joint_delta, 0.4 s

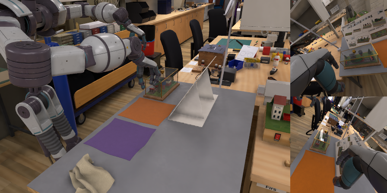R joints 86 53 -90 115 67 -49 22, 621 -101 1060, 1 2 -100, 70 71 2, 44, tips 21 26 153, 34 91 154, 9 91 154. L joints 77 88 -74 130 60 -61 49, 522 402 1128, 0 0 -100, -100 0 0, 35, tips 21 -20 153, 21 -96 155, 9 -54 93. Torso joints 568. Base. Camera 702 -1169 1506, -8 90 -44, 100 8 -3

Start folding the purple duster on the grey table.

R500498500499499499501501t500500500m500499500 L499501499499499503500500t500500500i500500500m500500499 B451498374
